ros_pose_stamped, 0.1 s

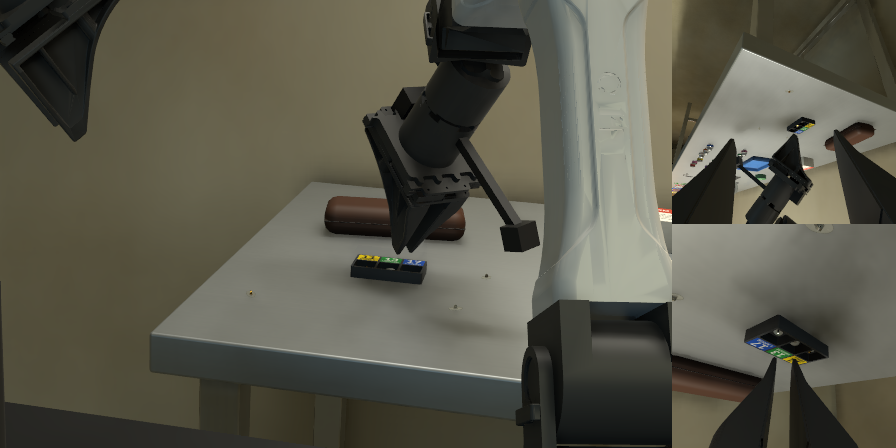R 534 -126 38, 45 43 -78, -69 72 0, 12. L 346 129 165, 34 -51 -79, 80 59 -4, 75. Camera -463 -260 332, 94 19 -27, 21 -98 5
right_pose: {position: {x: 0.5343, y: -0.1258, z: 0.0381}, orientation: {x: -0.351, y: 0.876, z: 0.123, w: 0.308}}
right_gripper: {position: 0.0118}
left_pose: {position: {x: 0.3457, y: 0.1290, z: 0.1646}, orientation: {x: 0.421, y: 0.847, z: -0.163, w: 0.280}}
left_gripper: {position: 0.0750}

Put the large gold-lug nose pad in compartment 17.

right_pose: {position: {x: 0.5154, y: -0.1043, z: 0.0461}, orientation: {x: -0.324, y: 0.887, z: 0.115, w: 0.308}}
right_gripper: {position: 0.0126}
